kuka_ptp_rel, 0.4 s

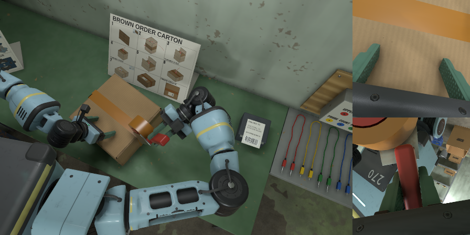R joints 77 75 -79 98 -35 105 33, 275 -334 263, -66 66 -37, -39 -72 -58, 22. L joints 92 1 -109 117 -143 80 98, 331 -105 142, 52 -29 -81, -49 -87 0, 88. Torso joints 504. Base. Camera 23 -460 1054, 40 8 -91, 19 -98 0

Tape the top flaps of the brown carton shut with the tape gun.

R: PTP_REL {A1 -4.65, A2 8.01, A3 -0.06, A4 -2.48, A5 -3.79, A6 4.29, A7 -15.47}
R: GRIP(0.1)
L: PTP_REL {A1 0.96, A2 0.36, A3 1.21, A4 1.10, A5 1.28, A6 0.79, A7 -0.30}
L: GRIP(87.8)
